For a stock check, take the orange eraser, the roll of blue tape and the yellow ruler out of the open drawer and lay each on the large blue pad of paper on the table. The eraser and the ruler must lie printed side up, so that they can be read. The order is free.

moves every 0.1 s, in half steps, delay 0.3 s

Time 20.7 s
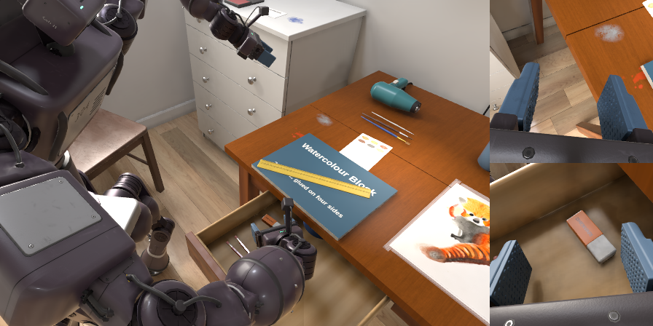C543 R519678384473547584595500531084e474614296 L523614503580560507509500400056e429542548

hold
R500502504
R500504508500498500500
R497504510
R499504510
R499504510
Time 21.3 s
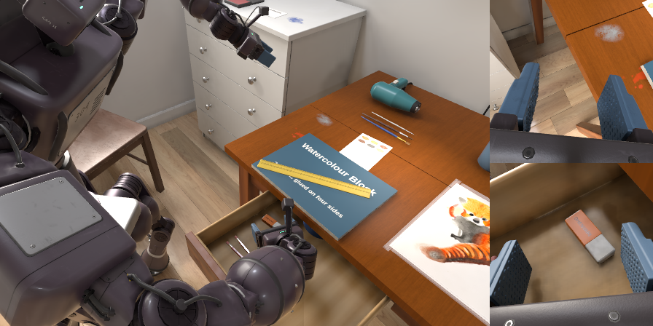C543 R519678385472547584595500531084e474615297 L523614503580560507509500400056e430542548

R499506510
R497506510
R497504510
R497504512e506498506
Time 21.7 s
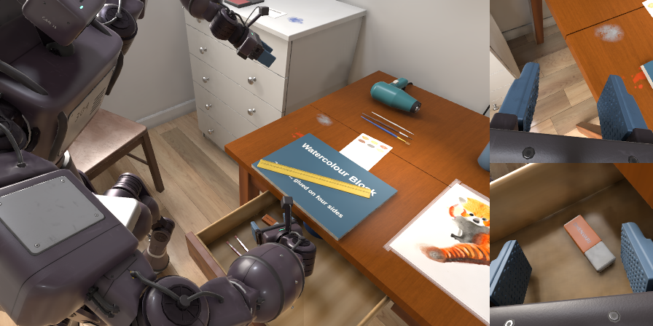C543 R519679387472547584595500532084e475616298 L523614503580560507509500400056e430542548

R499504512
R499506510
R500506508
R498506508
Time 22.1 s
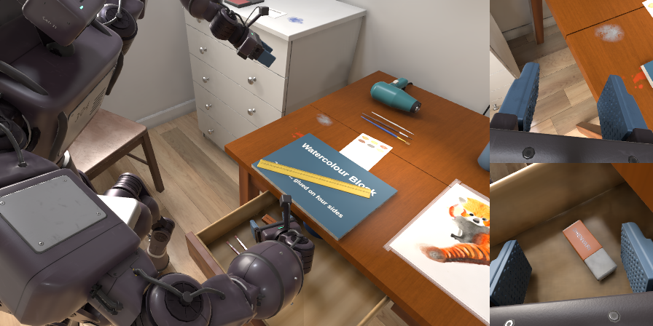C543 R518680389472547584595500532084e476616300 L523615503580560507509500400056e430542548

R500506506
R500510504
R500512500
R500500500
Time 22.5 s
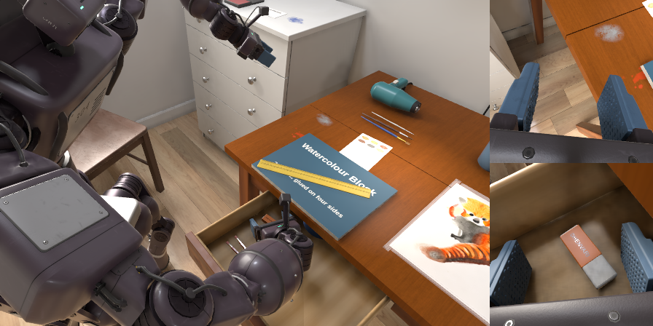C543 R518681391472547584595500532084e476617301 L523614503580560507509500400056e429542548

hold
hold
hold
R500500500
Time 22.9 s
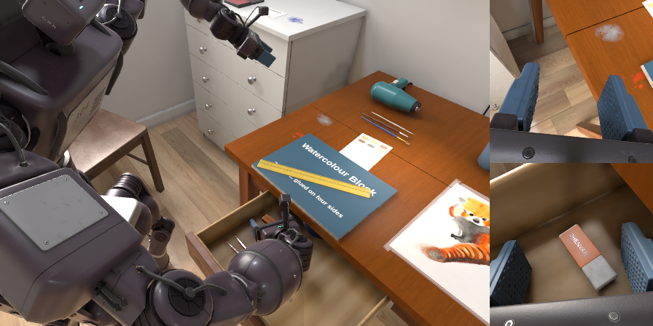C543 R518682391472547584595500532084e476617301 L523615503579560507509500400056e430542548

hold
R500500500500500500460
R500500500500500500460
R500500500500500500460
hold
R498500500500500500460
R500500500500500500460
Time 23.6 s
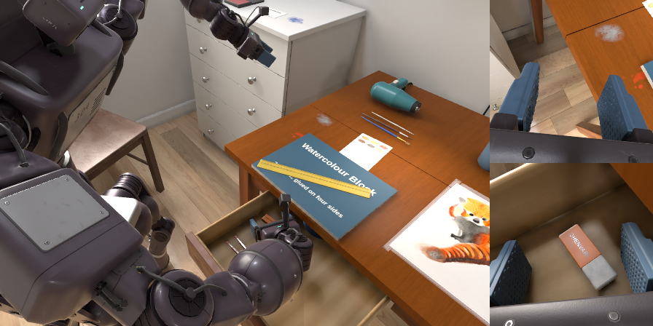C543 R518682391472547584595500532082e476617301 L523614503580560507509500400056e429542548

R500500500500500500460
R500500500500500500462
hold
hold
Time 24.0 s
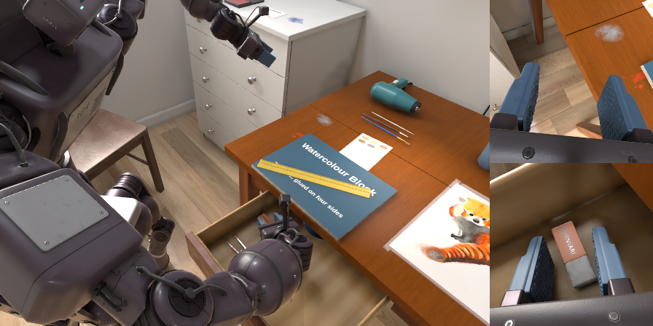C543 R518682391472547584595500532024e476617301 L523614503580560507509500400056e429542548

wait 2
R500492500
R500482500
R500464500
R500450500
